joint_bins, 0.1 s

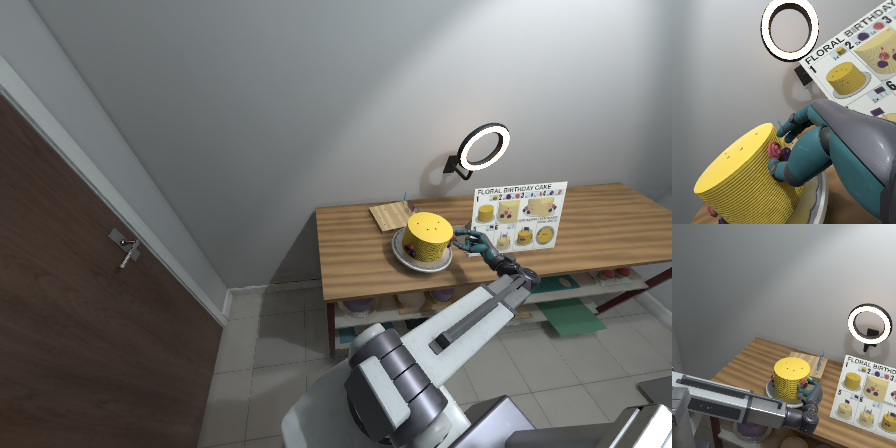R joints 87 75 115 87 -84 -30, 302 -549 1007, 81 55 -22, 59 -79 17, 34, tips 15 23 122, 24 72 123, 7 72 123, -8 31 78, -18 32 69. Torso joints 673. Base. Camera 24 131 1655, 62 -33 -71, -47 -88 0

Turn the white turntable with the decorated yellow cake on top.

129 136 123 115 131 133 97 128 128 128 128 128 128 128 128 128 128 128 128 128 128 128 128 128 128 128
